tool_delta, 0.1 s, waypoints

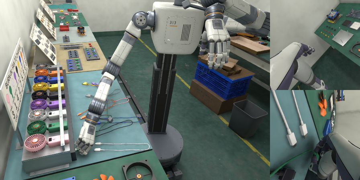R -229 779 664, -60 78 -20, 32 1 -95, 4, tips 18 33 106, 18 60 109, 6 44 67, -9 40 59, -21 40 53. L 277 293 691, 0 100 0, -4 0 100, 96, tips 15 12 123, 21 -106 124, 4 -106 125, -13 -107 122, -28 -104 102. Base. Camera 791, 3 54 84, 100 -5 0

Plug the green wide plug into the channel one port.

R498499504500500500496t502519489i504480487m500500499r500501498l500500499 L500500500 B500500499
